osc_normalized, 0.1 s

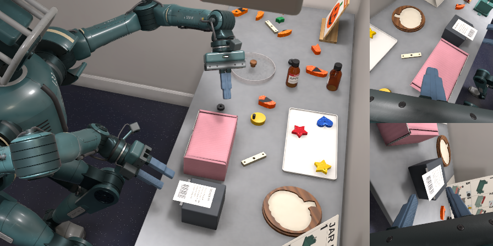R 469 -77 100, 87 -1 -49, 49 -2 87, 55. L 577 199 181, 25 -62 -74, -93 -37 0, 0. Base. Camera 720 -854 1127, -17 68 -71, 97 25 1

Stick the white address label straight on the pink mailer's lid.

[0.042, 0.002, -0.025, -0.006, -0.001, -0.008, 0.00, 0.000, 0.000, 0.000, 0.000, 0.000, 0.000, 1.00, 0.000, 0.000, 0.000]
